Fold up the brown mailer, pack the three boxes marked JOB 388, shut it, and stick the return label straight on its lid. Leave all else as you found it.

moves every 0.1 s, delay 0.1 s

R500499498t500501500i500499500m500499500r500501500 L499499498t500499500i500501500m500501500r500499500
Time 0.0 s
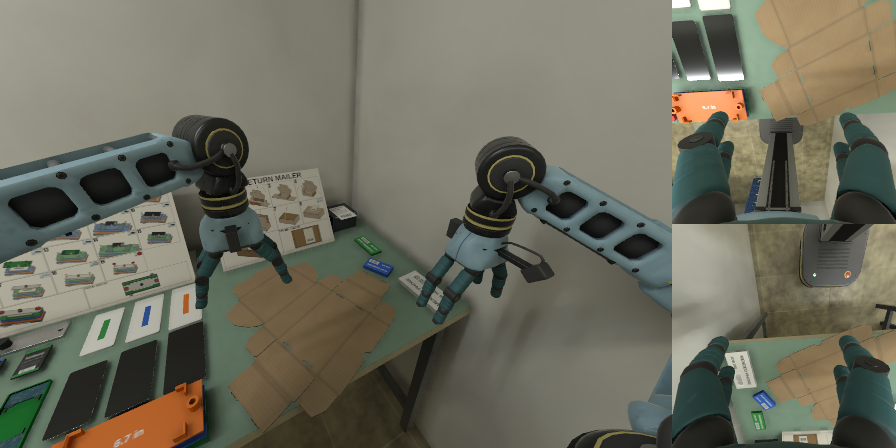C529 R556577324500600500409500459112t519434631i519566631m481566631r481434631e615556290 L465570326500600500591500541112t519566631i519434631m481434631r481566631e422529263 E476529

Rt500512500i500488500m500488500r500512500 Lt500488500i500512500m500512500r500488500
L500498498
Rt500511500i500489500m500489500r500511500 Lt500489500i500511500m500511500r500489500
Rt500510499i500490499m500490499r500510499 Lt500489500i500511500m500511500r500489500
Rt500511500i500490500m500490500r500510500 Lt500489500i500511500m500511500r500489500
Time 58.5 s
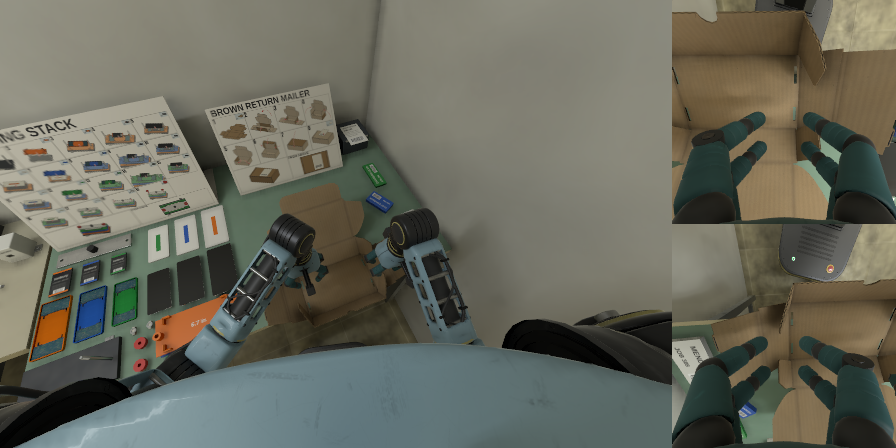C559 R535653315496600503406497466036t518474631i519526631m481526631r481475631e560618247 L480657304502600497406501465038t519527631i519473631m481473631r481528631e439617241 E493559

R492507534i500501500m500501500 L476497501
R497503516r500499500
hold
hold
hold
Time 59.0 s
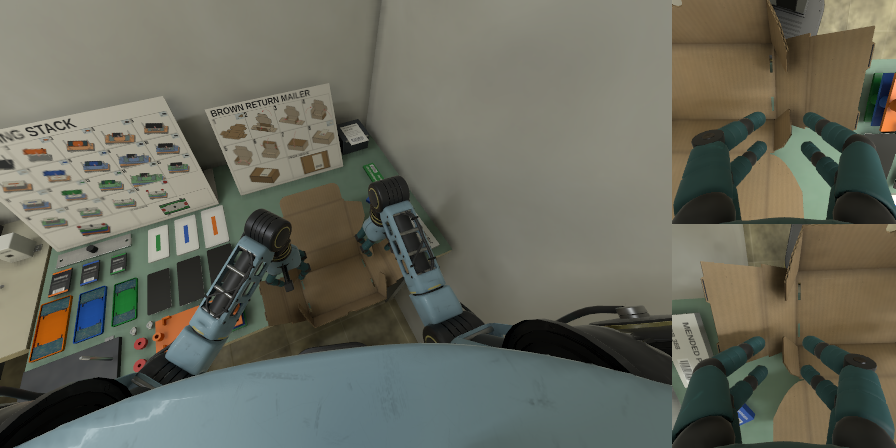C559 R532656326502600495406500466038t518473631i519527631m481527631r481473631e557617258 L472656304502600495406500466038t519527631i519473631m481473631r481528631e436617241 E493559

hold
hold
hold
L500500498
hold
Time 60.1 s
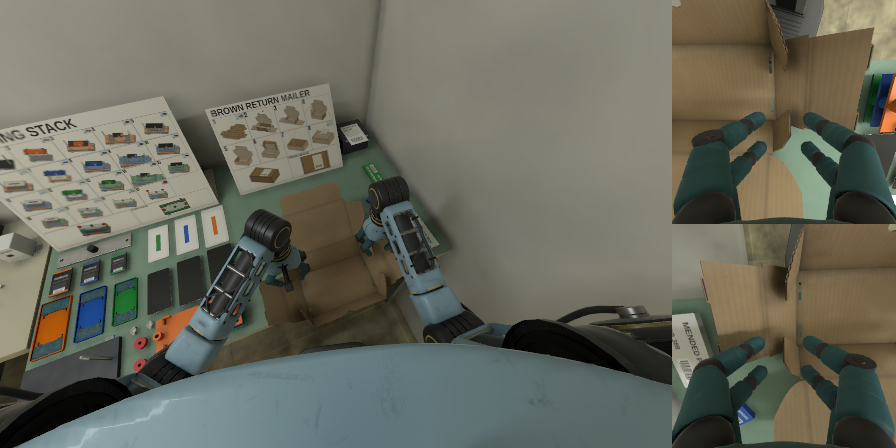C559 R532657326502600494406500466036t518474631i519526631m481525631r481474631e557617260 L472657304502600494406500465036t519527631i519475631m481474631r481526631e436617241 E493559

R496527502491498496500t500512496i500482494m500482494r500518494 L498527498490498496500t500487497i500519494m500519494r500481494
R497520501493499497500t500497501i500506502m500506502r500494502 L498520499t500503502i500493502m500493502r500507502
Rt500497501
Rm500511503
hold
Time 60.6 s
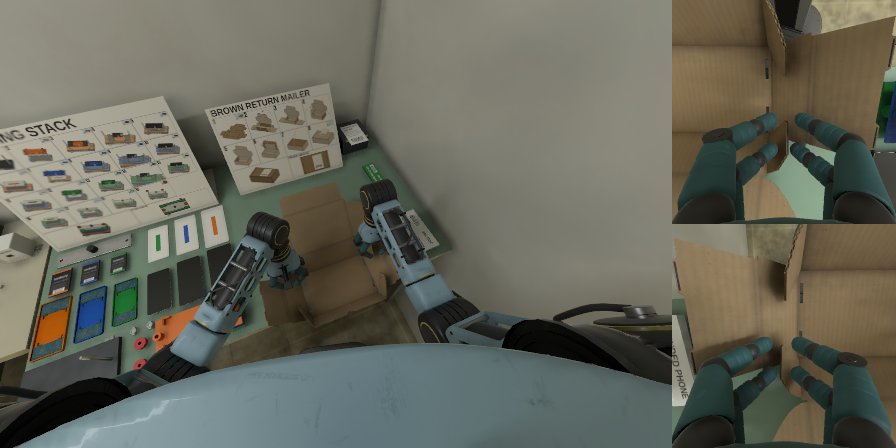C559 R531665327506598484407500464027t518478630i519520630m481520630r481480630e555615264 L471665303506599484407500464025t519522631i519481630m481480630r481520630e437617242 E493559

hold
hold
Lm500508500r500492500
Lm500514497r500486497
hold
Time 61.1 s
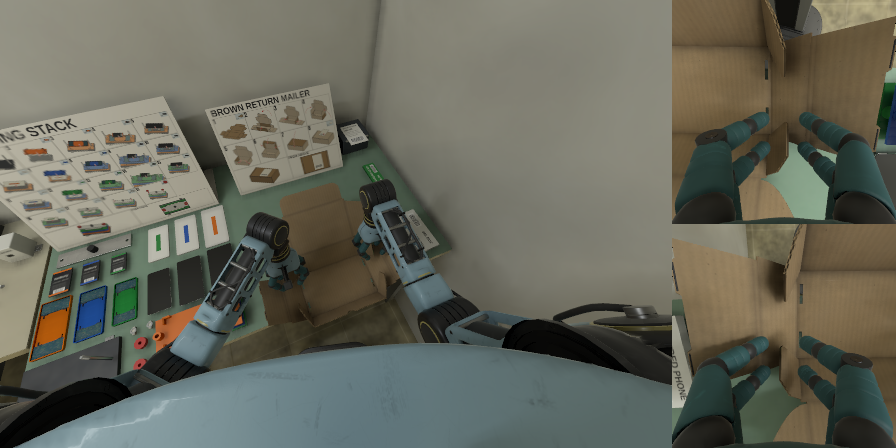C559 R531666327506598484407500464031t518476631i519524631m481524631r481476631e555615264 L471666304506599484407500464030t519523631i519477631m481477631r481523631e437617242 E493559

Lm500514496r500486496
Lm500512496r500488496
Lm500512496r500489496
Lm500512495r500488495
Lm500512494r500487494
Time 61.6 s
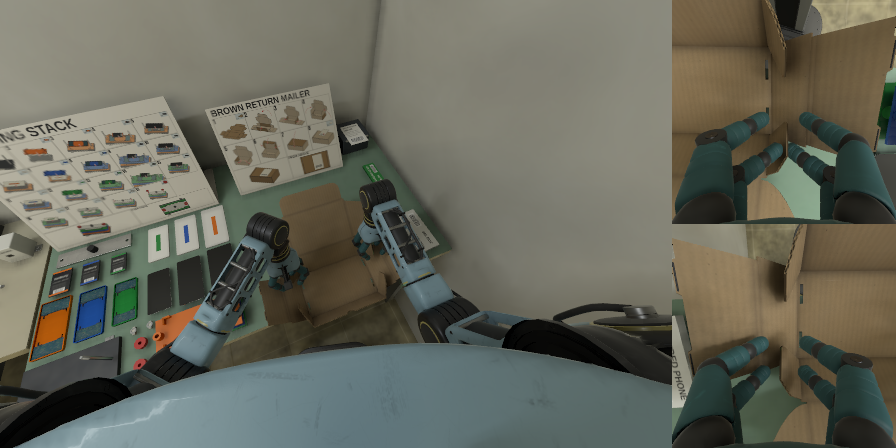C559 R531666327506599484407500464031t518476631i519524631m481524631r481476631e555615264 L471666304506599484407500464030t519523631i519477631m481492628r481508628e437617242 E493559

hold
hold
Rm500492501r500508501
Rm500486496r500514496
Rm500486496r500515496
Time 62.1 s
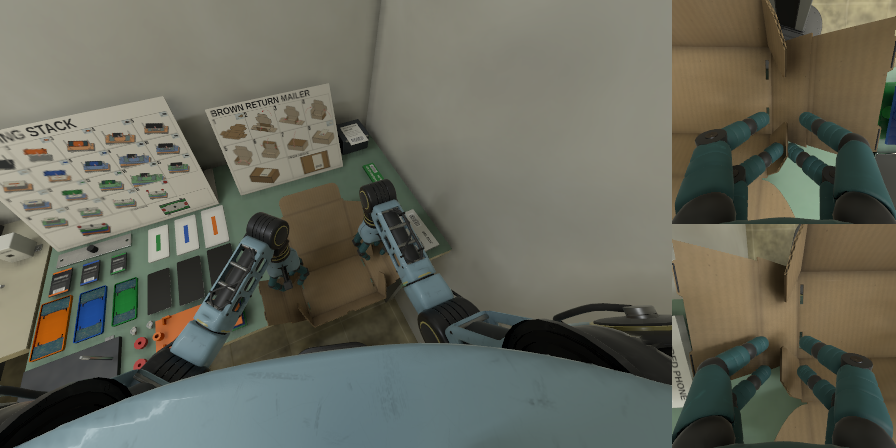C559 R531666327506599484407500464031t518476631i519524631m481521631r481479632e555615264 L471666304506599484407500464030t519523631i519477631m481492628r481508628e437617242 E493559

Rm500485495r500515495
Rm500488496r500512496
Rm500489497r500512496
Rm500488495r500513494
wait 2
R498500492500495500500 L507500495499505500500
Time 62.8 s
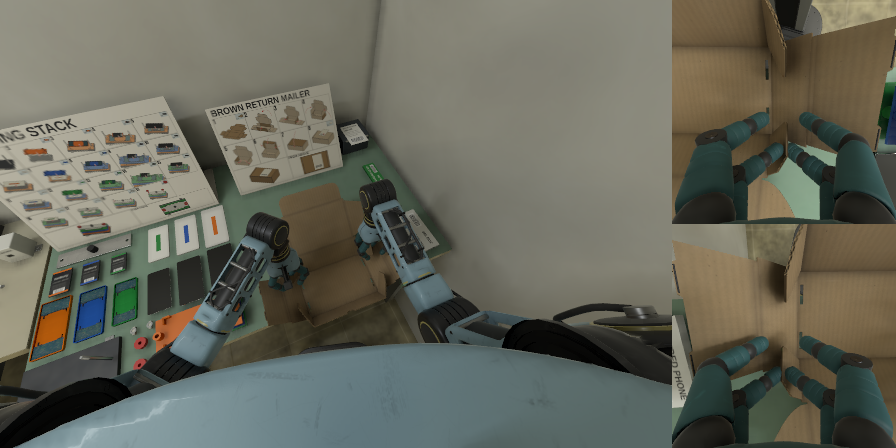C559 R531665327506599484407500464031t518476631i519524631m481508628r481492628e555615264 L471666304506599484407500464030t519523631i519477631m481492628r481508628e437617242 E493559

R496501485499490500500 L514501491499510500500
R495503478499484499500m500489495 L519503487499516500500
R496506476498481499500 L519506484499519500500
R500510476498479499500 L515510482498522500500
R504513479498479499500 L511513482498522499500
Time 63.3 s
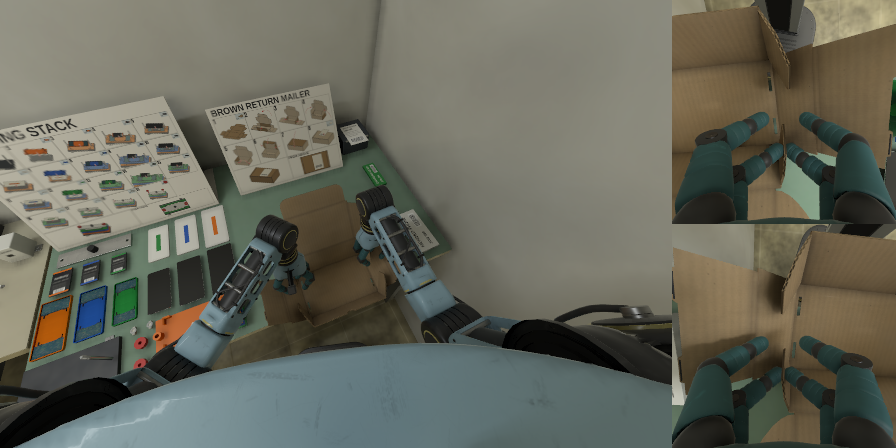C559 R530666321510598484414500449031t518476631i519524631m481507628r481493628e558617260 L476667300503598483402500480030t519523631i519477631m481493627r481507628e437617243 E493559

R505514482 L507514484498517499500
R504514485500496500500 L505513486498510499500
R500510488501507501500 L504510490
R498506490503516502500e493502484 L503506493
R496503492504521503500
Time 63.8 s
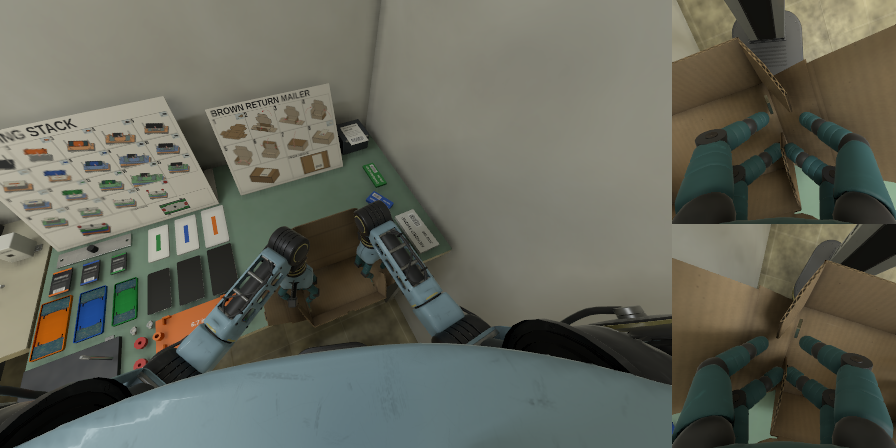C559 R531671315511598485420500441031t518476631i519524631m481507628r481493628e560618254 L479671295500598480400500498030t519523631i519477631m481493627r481507628e436617242 E493559

R495502494506523503500 L501501497
R495502495508523503500
R495502496509523503500
R495502496510522503500
R496502496510521503500
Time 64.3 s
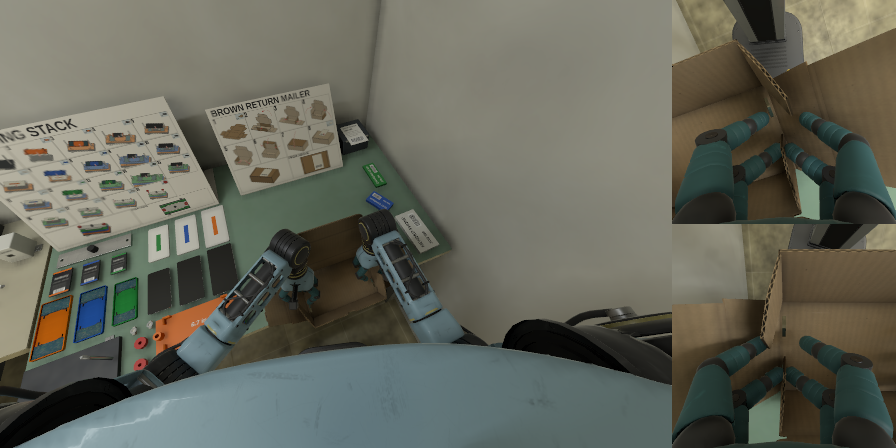C559 R529672313503600492405501468031t518476631i519524631m481507628r481493628e557618246 L479672294501598480400500498030t519523631i519477631m481493627r481507628e436617241 E493559

R497501497507515502500
R498500498504509502500
hold
R500500499
hold
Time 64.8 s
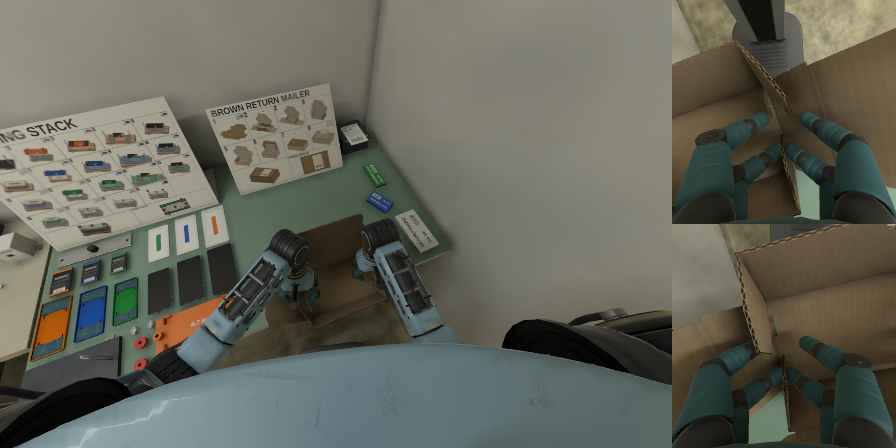C559 R527673313500600500401500484032t518476631i519524631m481507628r481493628e556618242 L479672294501598480400500498030t519523631i519477631m481493628r481507628e436617242 E493559

hold
Lm500506497r500494497
L500499499m500501500r500501500
L500498500t500502500i500498500m500498500r500502500
L500497500t500505500i500495500m500496500r500504500
Lt500506500i500494500m500485501r500514501
L501497499501500500500t500503500i500497500m500483502r500518502
L501497494508499501500m500485503r500514502
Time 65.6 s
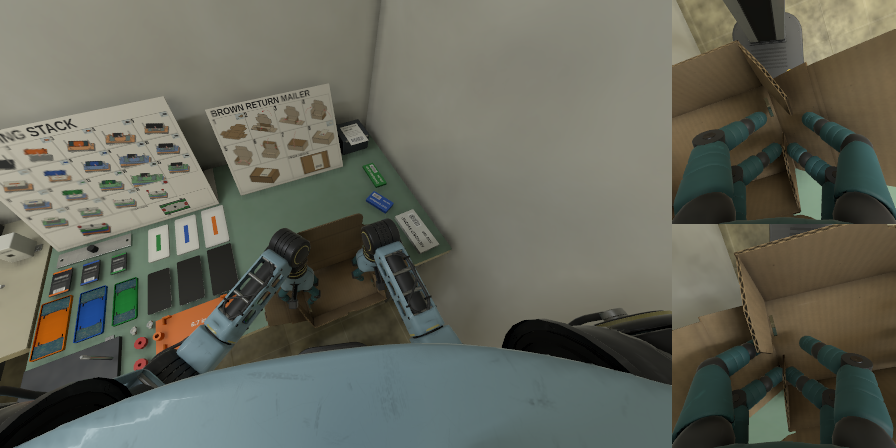C559 R527673312500600500401500484032t518476631i519524631m481507628r481493628e556618242 L479671294501598480400500498038t519527631i519473631m481488628r481513629e436617242 E493559

L502496488515497501500t500499500
L503494484521496502500r500503501
L504492482524496501500m500498501
L504490482525496501500
L504490483524496501500m500499500r500501500e484495461
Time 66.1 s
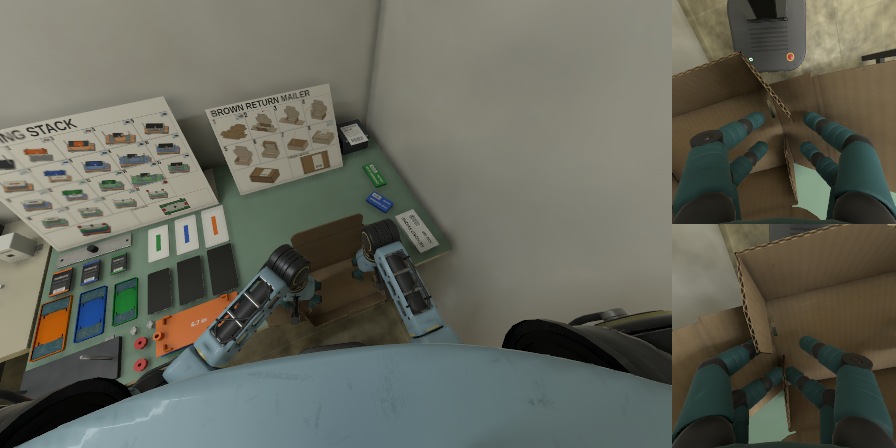C559 R527673313500600500401500484032t518476631i519524631m481507628r481493628e556618242 L480669290499600502400499494040t519528631i519472631m481474631r481527631e430617229 E493559

L503492487517497501500
L502495493510498500500
hold
hold
hold
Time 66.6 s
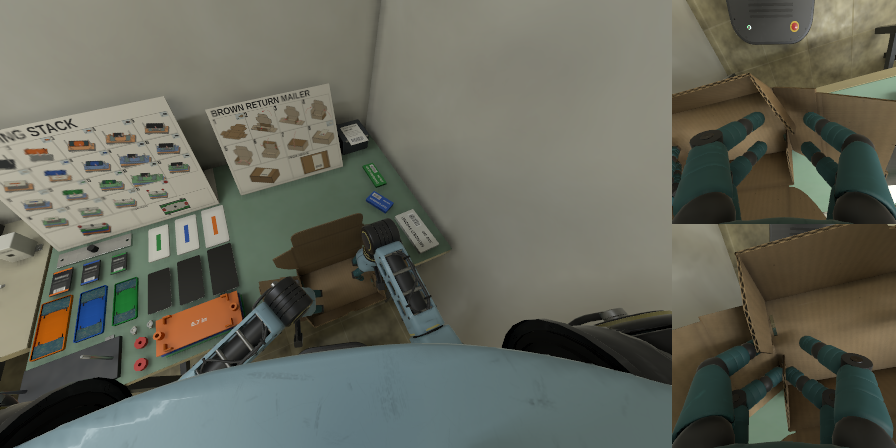C559 R527673313500600500401500484032t518476631i519524631m481507628r481493628e556618242 L481667287498598520400500490039t519528631i519472631m481473631r481528631e428616222 E493559

hold
Lt500495500i500505500m500505500r500495500
hold
L501500499t500495500
Lt500494500i500504500m500505500r500496500
Lt500494500i500504500m500505500r500496500
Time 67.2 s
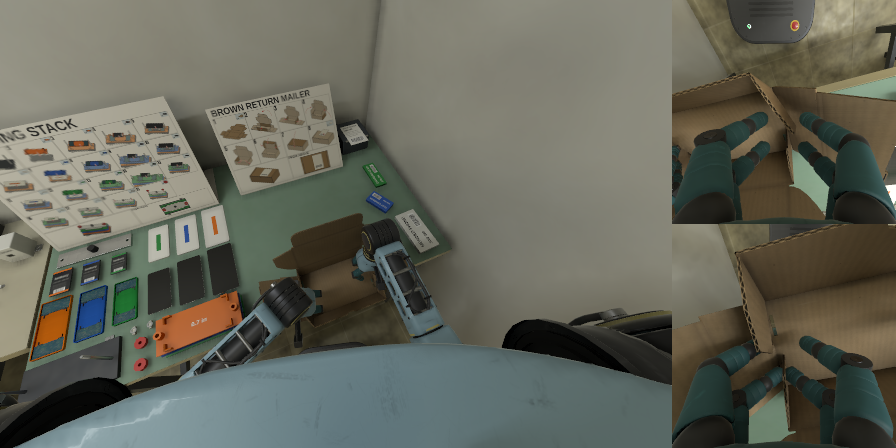C559 R527673313500600500401500484032t518476631i519524631m481507628r481493628e556618242 L481667287498598521400500490030t519523631i519477631m481477631r481523631e428616222 E493559

L500500499t500494500i500504500r500496500
Lt500494500i500504500m500505500r500496500
Lt500494500i500504500m500505500r500496500
Lt500494500i500504500r500496500
Lt500494500i500504500m500505500r500496500
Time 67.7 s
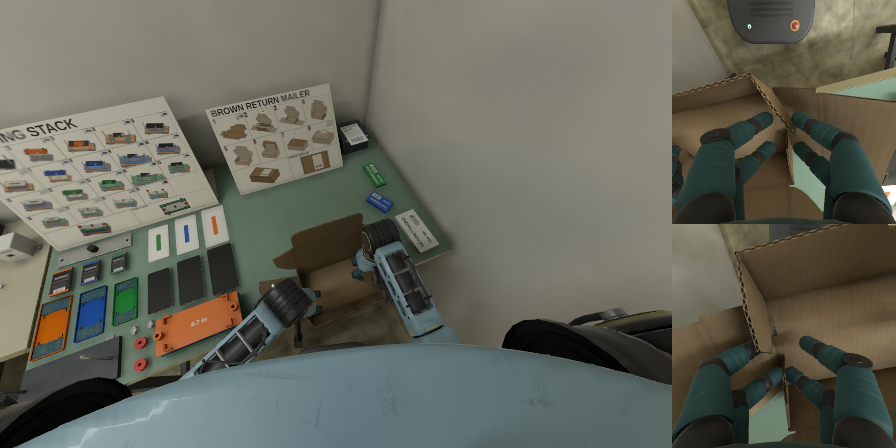C559 R527673313500600500401500484032t518476631i519524631m481507628r481493628e556618242 L481667287498598521400500490017t519514631i519481631m481483631r481518631e428616222 E493559

Lt500494499i500504500m500505500r500496500
Lt500494499i500504500r500496500
Lt500495500i500501500m500505500r500496500
Li500498500m500505500r500501500
Lt500501500
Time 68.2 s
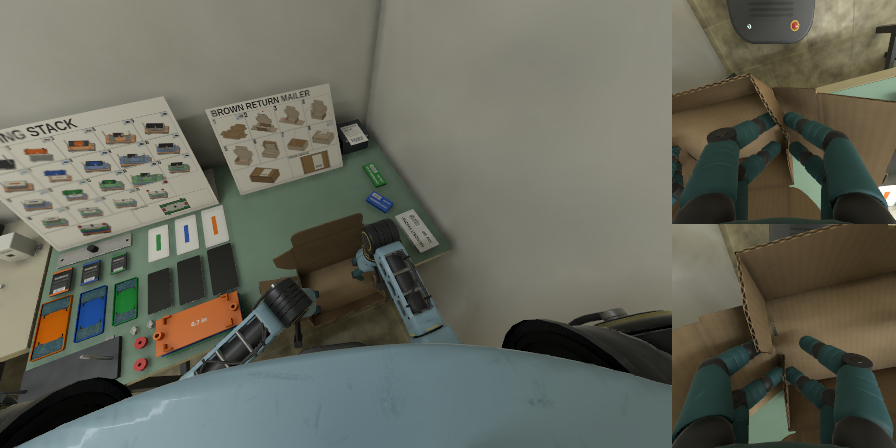C559 R527673313500600500401500484032t518476631i519524631m481507628r481493628e556618242 L481667287498598521400500490004t519506631i519486631m481490631r481512631e428616222 E493559

Lm500505500
Lt500494497i500508497m500506497r500492497
Lt500485493i500521491m500518490r500479491
L502500502502500500500t500478488i500531483m500526481r500469482
L505500506504501501500t500480488i500532481m500526481r500471482
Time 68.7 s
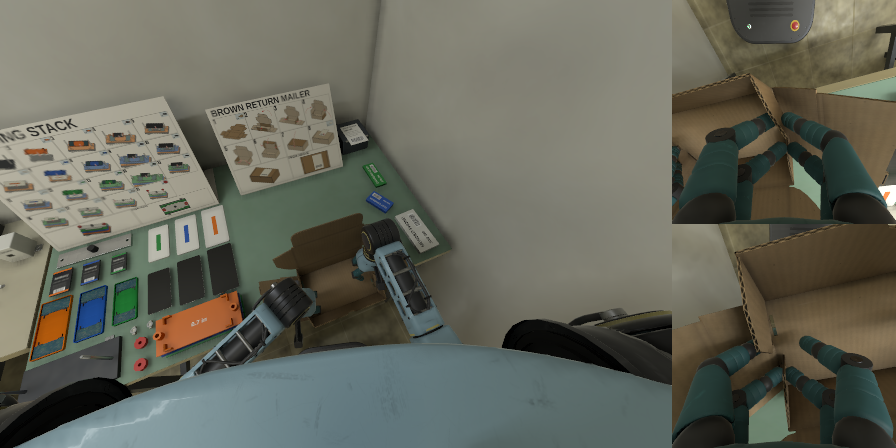C559 R527673313500600500401500484032t518476631i519524631m481507628r481493628e556618242 L481667287498598521400500490000t519503630i519487630m481497629r481508629e428616222 E493559

L507500510507501501500
L509502512509501501500
L509504513511501501500
L508506512513502501500
L505509511516502501500
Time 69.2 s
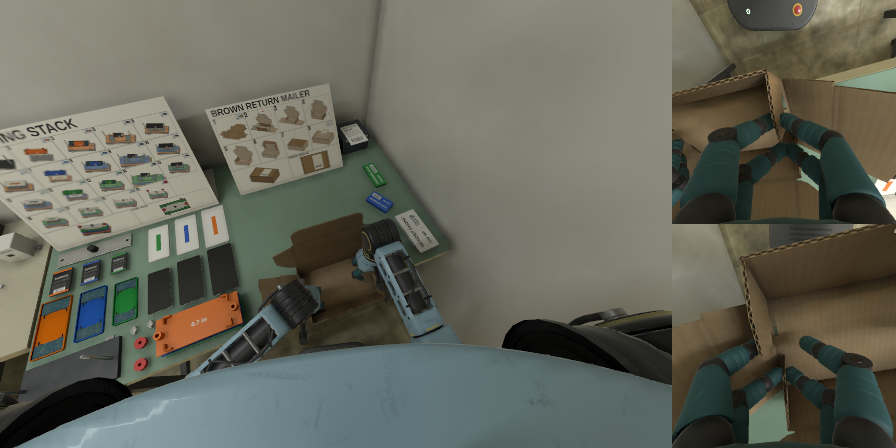C559 R527673313500600500401500484032t518476631i519524631m481507628r481493628e556618242 L483667291497596529400500491000t518501629i519488630m481498629r481508629e429616223 E493559

L501511510519502501500
L499511508517502501500
hold
L500505502506501500500
hold
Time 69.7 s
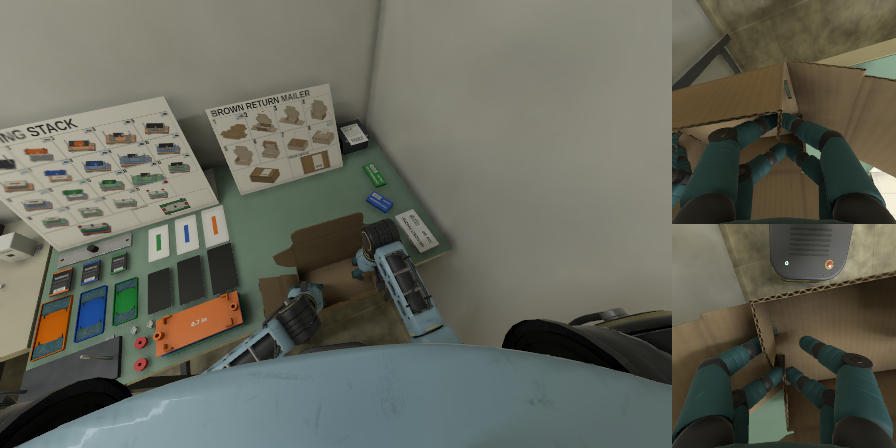C559 R528673313500600500401500484032t518476631i519524631m481507628r481493628e557618242 L484671296497587549400500494000t518501629i519489630m481498629r481508629e427615221 E493559

hold
hold
L500501499
Rt500515500i500492501
Rt500516499i500485495
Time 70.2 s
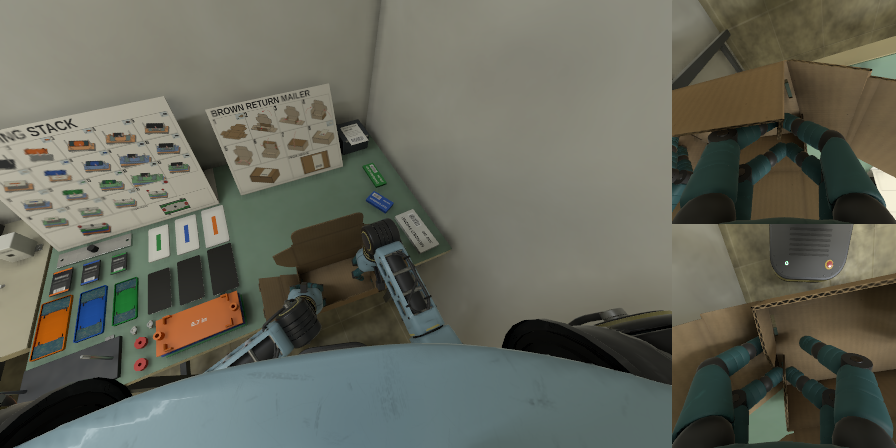C559 R527673313500600500401500484029t518478631i519523631m481507628r481493628e556618242 L484671296497587550400500494000t518501629i519489630m481498629r481508629e426615221 E493559

Rt500515499i500485495
Rt500516497i500485494
Rt500516496i500488495
Rt501517495i500488496
Rt501518492i500487495
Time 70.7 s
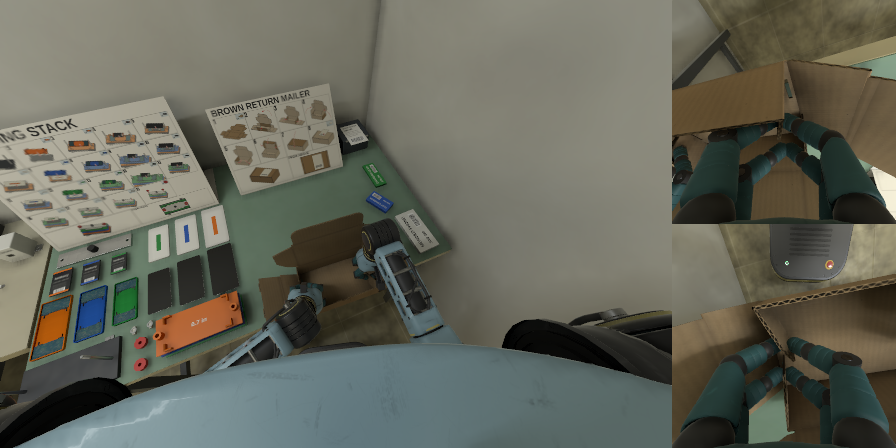C559 R528673313500600500401500484000t518495631i519511628m481507628r481493628e556618242 L484671296497587550400500494000t518501629i519489630m481498629r481508629e426615221 E493559

hold
hold
Rt500499497
Rt500497496
Rt500494496
Rt500501495i500491496r500512494
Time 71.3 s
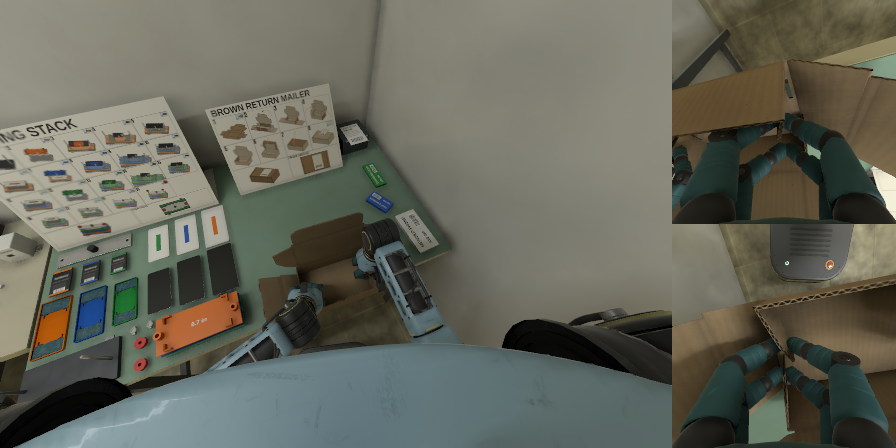C559 R527673313500600500401500484000t518491630i519507627m481507628r481493628e556618242 L484671296497587550400500494000t518501629i519489630m481498629r481508629e426615221 E493559

Rt501507495i499495498m500489495
Rt501508495i499496499
R501500500500498500500t500503500i500495499m500492497r500507498 L500501500t500491495i500516492m500514492r500485493
R501501499500494500500t500512496i500480489m500479488r500521489 L500500500t500499500i500499500m500501500r500501500
R502501499500490500500t500519490i500470477m500468477r500531478 L501499500t500502500i500498500m500498500r500502500
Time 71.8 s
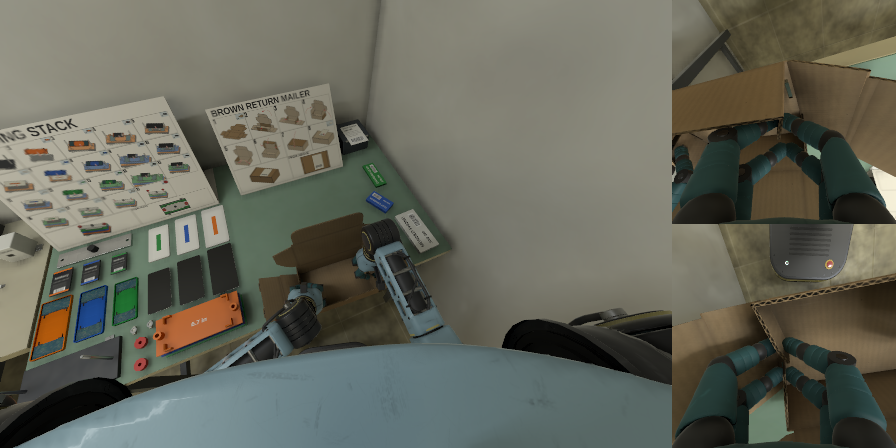C559 R527673313500600500401500483000t519489628i519505627m481507628r481493628e557618242 L484671296497587550400500494000t518502629i519488630m481497629r481508629e426615221 E493559

R503502499500488500500t500520489i500471478 Lt500504500i500496500m500496500r500504500
R503502499500487500500i500473479 L502497501t500515500i500490500m500488500r500510500
R503502499500486500500i500473480 L502496500t500524500i500481500m500481501r500515501
R503502498500488500500t500518490 L499488502495495499500t500524500i500487501m500483502r500512501
L495477504484486497500t500512501i500495501m500488501r500508501
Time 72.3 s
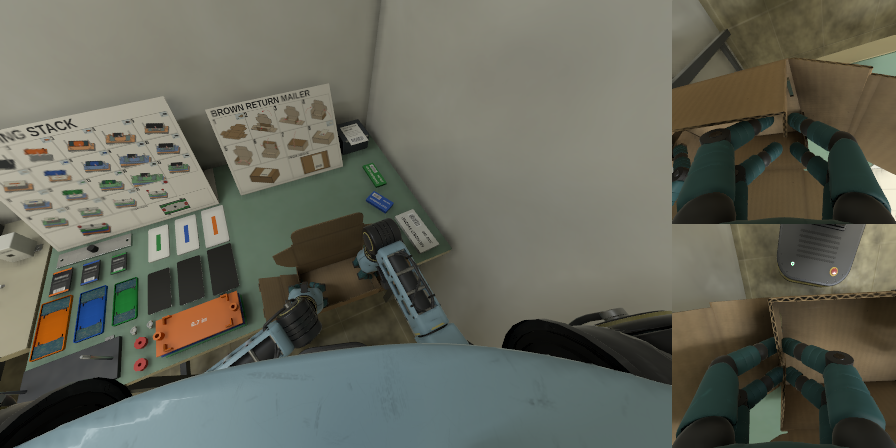C559 R528673313500600500406500467000t519491628i519503627m481506628r481494628e561618243 L484670296497587550400500494028t518520630i519475630m481484630r481519630e427616221 E493559

R501503498 L485466505477480496500t500502501i500502501m500494501r500505501
L474459502475479495500t500500501i500501500m500499500r500501501
L461463497479483495500t500494499i500510498m500509498r500491498
L447473491487489496500t500499500i500501500m500498500r500501500
L436484487t500499500
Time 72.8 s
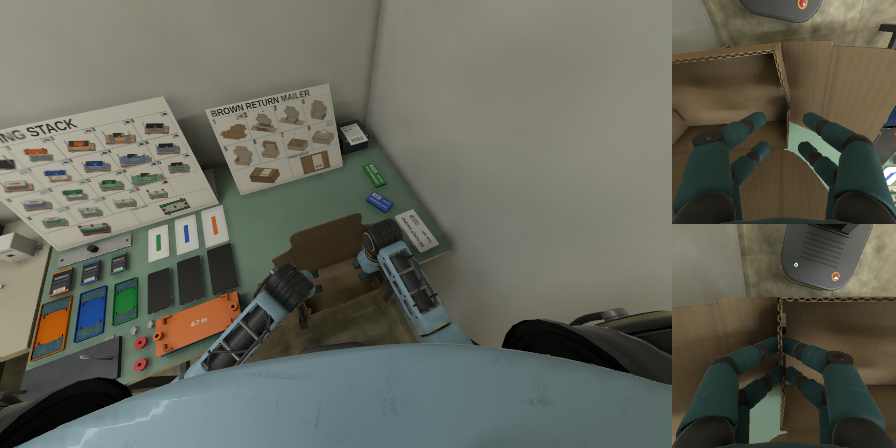C559 R529673313500600500407500463000t519491628i519503627m481506628r481494628e561618243 L475657297494597524404501471033t518525630i519477630m481480630r481521630e430617224 E493559

L430490484498498499500e456482469
L428492483500499499500
L428493483500500499500
L441494486
L462495492
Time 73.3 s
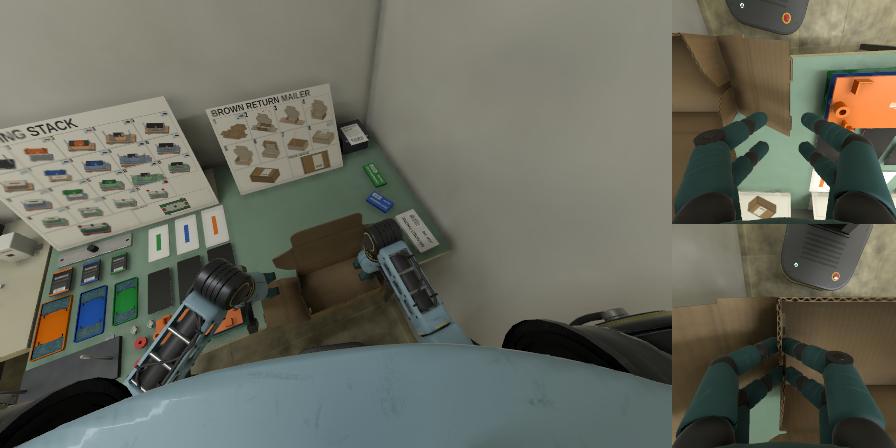C559 R529673313500600500407500463000t519491628i519503627m481506628r481494628e561618243 L448654291497598521406504467034t518525631i519475631m481475631r481525631e412607212 E493559

hold
Rr500531477
hold
L501500499
L501500499501500500500
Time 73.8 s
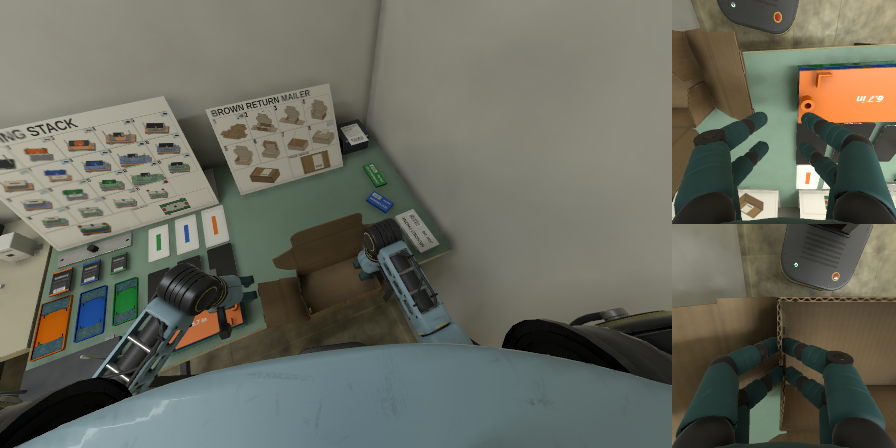C559 R529673313500600500407500463000t519491628i519503627m481506628r481494628e561618243 L441653289496598521405503468034t518525631i519475631m481475631r481525631e409605210 E493559

hold
hold
hold
L503510486512496497500
Rt500517491i500473479r500531476 L506519473525493494500
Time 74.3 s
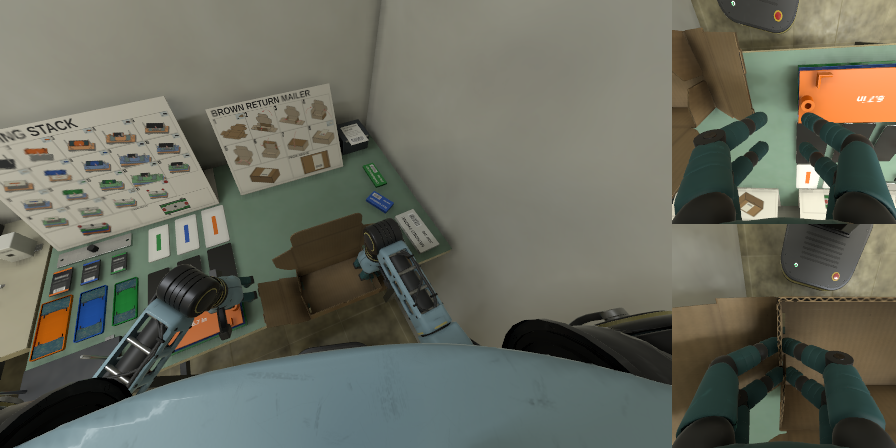C559 R529673313500600500407500463000t519491628i519503627m481506628r481494628e561618243 L441653289497598522405504468034t518525631i519475631m481475631r481525631e409604207 E493559

L509525462536491492500e516445410
L512524458540491491500e539442409
L516520461538492491500e560451422
L521514468532494490500e567463442
L525502487521498485500e530481474
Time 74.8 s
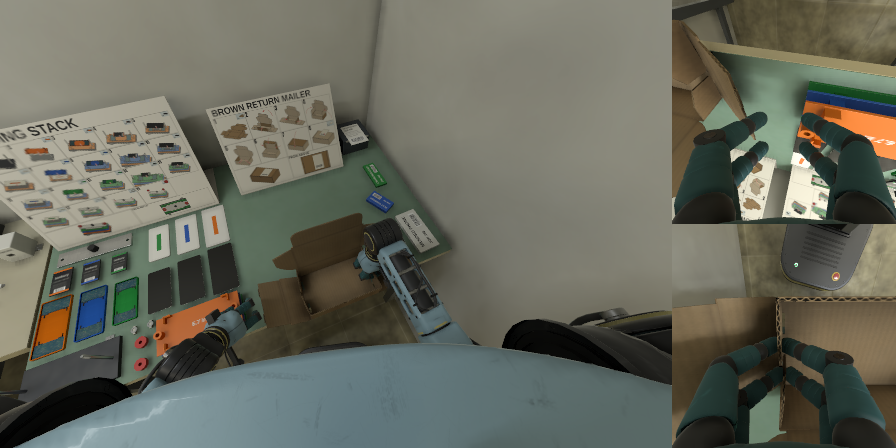C559 R529673313500600500407500463000t519490628i519503626m481506628r481494628e562619244 L444661279500581559411527463034t518525631i519475631m481475631r481525631e418588181 E493559

L526492507510502479500
L525485524503505475500
L525484532499507474500
L528486532498507477500i500498500
L531489529498506482500
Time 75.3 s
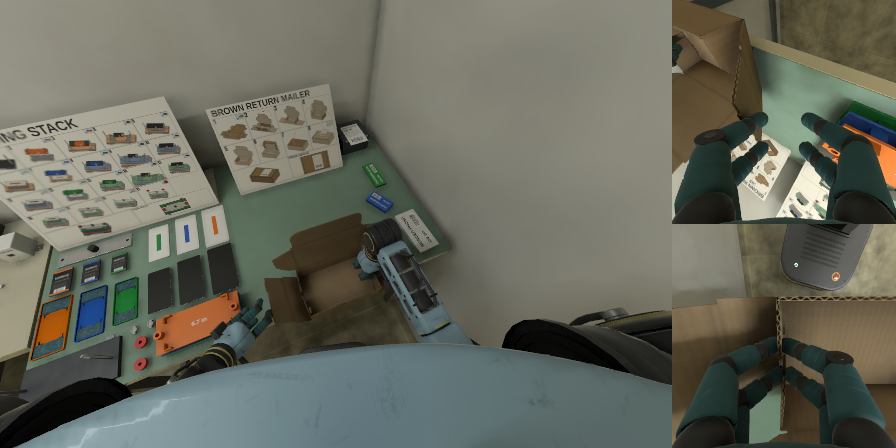C559 R529673313500600500407500463000t519490628i519503626m481506628r481494628e561619244 L454659281520566572422556470034t518525631i519476631m481475631r481525631e415586181 E493559

L533498525497505489500
L533506521496505495500
L532511519494505501500
L530510519493504506500
L529507519493502512500i500499501
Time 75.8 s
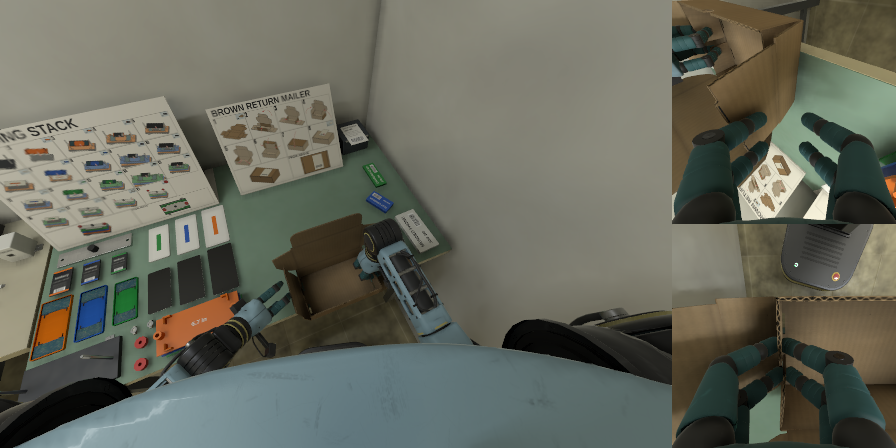C559 R529673313500600501407500463000t519490628i519503626m481506628r481494628e561619244 L468659292535566566429565472035t518525631i519475631m481475631r481525631e409598197 E493559

L528506519495500517500
L527507517501495523500
L526511515507491528500i500496501
L521514512512489533500
L516516508513490536500i500494501
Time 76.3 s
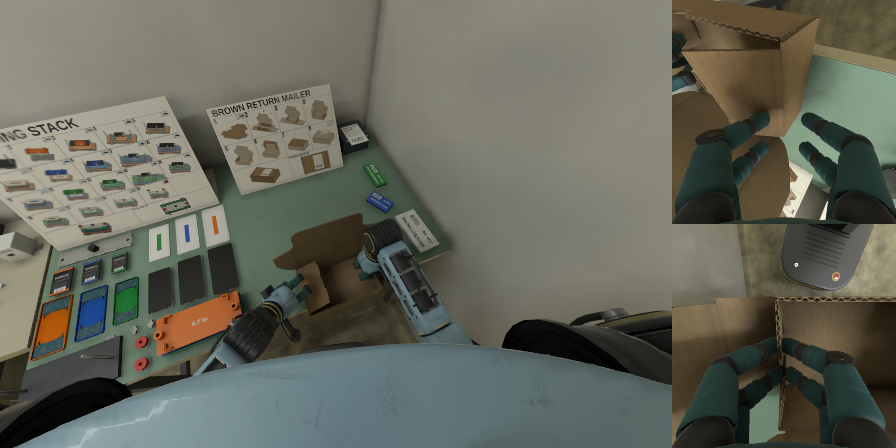C559 R529673313500600501407500463000t519490628i519503626m481506628r481494628e562619244 L477662298517574566417547469032t518525631i519477630m481475631r481525631e425608200 E493559

Rt499516492i501473479m501469478r501531476 L509516505505494537500i500496501
L502517503494498535500i500498501
L497519503485500524500i500500501
L496521503480501511500
L497517502484500503500i500504500
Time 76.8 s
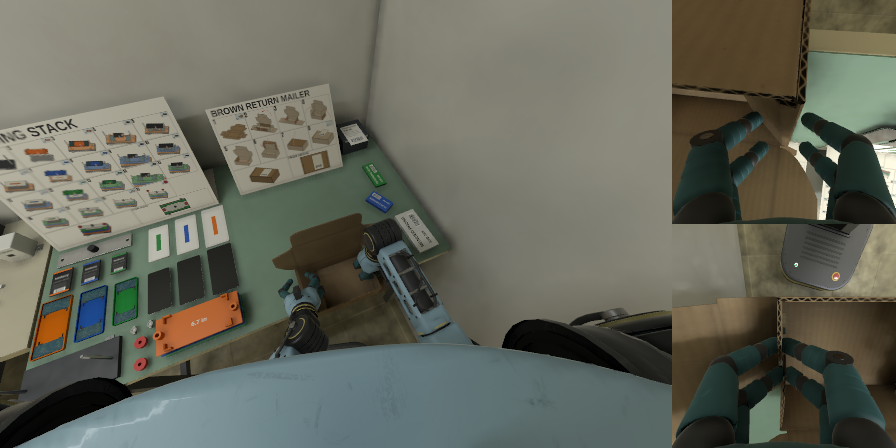C559 R529673313500600500407500463000t518490628i519503626m481506628r481494628e561619244 L478669301478572566407504464040t518525631i519469632m481475631r481525631e450613204 E493559

Li500505499
Li500507499
Li500507499
Li500507499
Ri501473479m501469477r501531475 Li500507499
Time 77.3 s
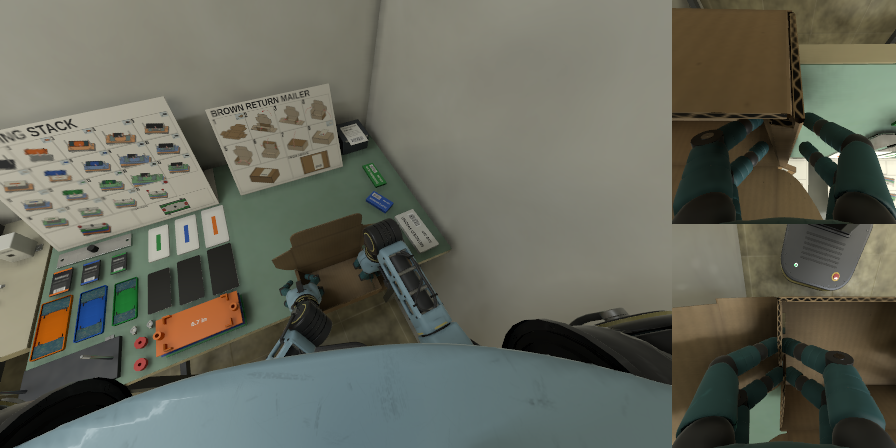C559 R529673313500600500407500463000t518490628i519503626m481506628r481494628e561619243 L478673301477578558407500464038t518525631i519472632m481475631r481525631e452613206 E493559

Li500507499
hold
hold
Lt500496500i500504499m500504500r500496500
Li500502499
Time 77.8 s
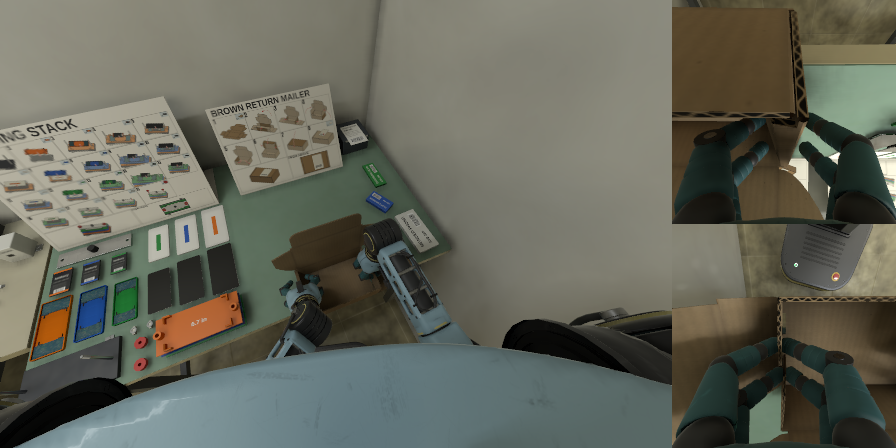C559 R529673313500600500407500463000t518490628i519503626m481507628r481494628e561619243 L478673301477578558407500464035t518525631i519474632m481475631r481525631e452613205 E493559

Lt500496500i500501499m500504500
Lt500496500m500504500r500496500
Lt500496500i500501499m500504500r500496500
Lt500496500i500501499m500504500r500496500
Lt500496500i500501500m500504500r500496500
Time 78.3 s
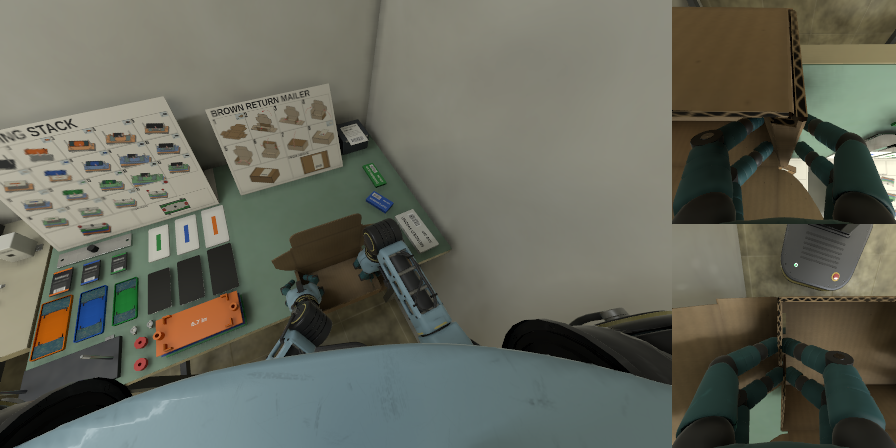C559 R529673313500600500407500463000t518490628i519503626m481507628r481494628e561619243 L478673301477578558407500464031t518519631i519472631m481480631r481519631e452613205 E493559

Lt500496500i500501500m500499500r500496500
Lt500496500i500500501m500499500r500496500
Lt500496500i500501500r500496500
Lt500496500i500501500r500496500
Lt500496500r500496500
